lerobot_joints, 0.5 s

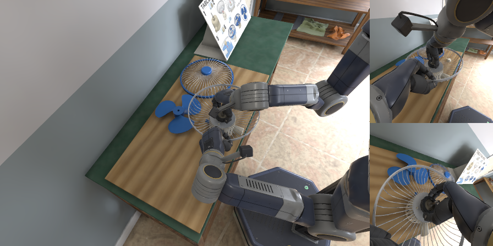R joints -48 19 1 93 -39 -104 72, 420 -12 125, 1 0 -100, 80 -61 1, 48, tips 15 16 124, 24 78 125, 7 79 125, -10 43 56, -22 42 51. L joints 4 0 13 105 59 -98 -34, 356 95 148, -27 -54 -80, -76 63 -17, 0, tips 18 -40 124, 19 -52 125, 7 -45 63, -10 -43 56, -22 -41 51. Torso joints 670. Base. Camera 270 417 757, 34 -44 -83, -87 -48 -10
{"right_j1.pos": -47.7, "right_j2.pos": 18.7, "right_j3.pos": 0.9, "right_j4.pos": 93.5, "right_j5.pos": -38.7, "right_j6.pos": -103.8, "right_j7.pos": 71.8, "right_grip.pos": 50, "right_thumb_x.pos": 15.4, "right_thumb_y.pos": 15.5, "right_thumb_z.pos": 124.1, "right_index_x.pos": 23.7, "right_index_y.pos": 77.9, "right_index_z.pos": 125.4, "right_middle_x.pos": 6.5, "right_middle_y.pos": 79.3, "right_middle_z.pos": 125.3, "right_ring_x.pos": -9.7, "right_ring_y.pos": 42.7, "right_ring_z.pos": 56.0, "right_little_x.pos": -21.9, "right_little_y.pos": 41.5, "right_little_z.pos": 50.6, "left_j1.pos": 3.8, "left_j2.pos": -0.3, "left_j3.pos": 12.7, "left_j4.pos": 105.1, "left_j5.pos": 58.6, "left_j6.pos": -97.7, "left_j7.pos": -34.3, "left_grip.pos": 0, "left_thumb_x.pos": 17.5, "left_thumb_y.pos": -40.1, "left_thumb_z.pos": 123.8, "left_index_x.pos": 18.8, "left_index_y.pos": -52.4, "left_index_z.pos": 125.2, "left_middle_x.pos": 6.6, "left_middle_y.pos": -44.8, "left_middle_z.pos": 62.5, "left_ring_x.pos": -10.5, "left_ring_y.pos": -43.2, "left_ring_z.pos": 55.7, "left_little_x.pos": -21.9, "left_little_y.pos": -41.4, "left_little_z.pos": 51.2, "t1.pos": 670.3, "forward.pos": 0.0, "left.pos": 0.0, "turn_left.pos": 0.0}

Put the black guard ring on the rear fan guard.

{"right_j1.pos": -44.0, "right_j2.pos": 12.3, "right_j3.pos": 0.2, "right_j4.pos": 101.2, "right_j5.pos": -31.5, "right_j6.pos": -93.6, "right_j7.pos": 53.5, "right_grip.pos": 60, "right_thumb_x.pos": 14.9, "right_thumb_y.pos": 10.0, "right_thumb_z.pos": 124.3, "right_index_x.pos": 24.2, "right_index_y.pos": 83.2, "right_index_z.pos": 125.5, "right_middle_x.pos": 6.5, "right_middle_y.pos": 84.9, "right_middle_z.pos": 125.5, "right_ring_x.pos": -9.8, "right_ring_y.pos": 42.8, "right_ring_z.pos": 55.8, "right_little_x.pos": -21.5, "right_little_y.pos": 41.6, "right_little_z.pos": 50.6, "left_j1.pos": 3.8, "left_j2.pos": -0.4, "left_j3.pos": 12.7, "left_j4.pos": 105.1, "left_j5.pos": 58.6, "left_j6.pos": -97.7, "left_j7.pos": -34.3, "left_grip.pos": 0, "left_thumb_x.pos": 21.2, "left_thumb_y.pos": -53.1, "left_thumb_z.pos": 118.8, "left_index_x.pos": 19.5, "left_index_y.pos": -38.0, "left_index_z.pos": 119.1, "left_middle_x.pos": 6.7, "left_middle_y.pos": -44.8, "left_middle_z.pos": 62.4, "left_ring_x.pos": -10.7, "left_ring_y.pos": -43.6, "left_ring_z.pos": 55.4, "left_little_x.pos": -21.4, "left_little_y.pos": -41.4, "left_little_z.pos": 51.2, "t1.pos": 670.3, "forward.pos": 0.0, "left.pos": 0.0, "turn_left.pos": 0.0}
